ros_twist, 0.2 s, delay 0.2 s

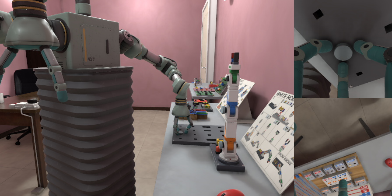R 329 -380 349, 0 0 -100, 49 87 0, 142, tips 0 -82 147, 71 41 147, -71 41 147. L 321 352 33, 0 0 -100, 91 42 0, 39, tips 0 28 146, 24 -14 146, -24 -14 146. Base. Camera 763 -602 413, -56 81 -18, 82 57 -2

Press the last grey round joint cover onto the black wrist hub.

right_twist: {linear: {x: 0.000, y: 0.000, z: 0.000}, angular: {x: 0.00, y: 0.00, z: 0.00}}
right_gripper: {position: 0.142}
right_thumb: {thumb_x: 0.000, thumb_y: 0.000, thumb_z: 0.000}
right_index: {index_x: 0.000, index_y: 0.000, index_z: 0.000}
right_middle: {middle_x: 0.000, middle_y: 0.000, middle_z: 0.000}
left_twist: {linear: {x: 0.000, y: 0.000, z: 0.000}, angular: {x: 0.00, y: 0.00, z: 0.00}}
left_gripper: {position: 0.024}
left_thumb: {thumb_x: 0.000, thumb_y: -0.046, thumb_z: 0.000}
left_index: {index_x: -0.039, index_y: 0.024, index_z: 0.000}
left_middle: {middle_x: 0.044, middle_y: 0.022, middle_z: 0.001}
cmd_vel: {linear: {x: 0.000, y: 0.000}, angular: {z: 0.00}}
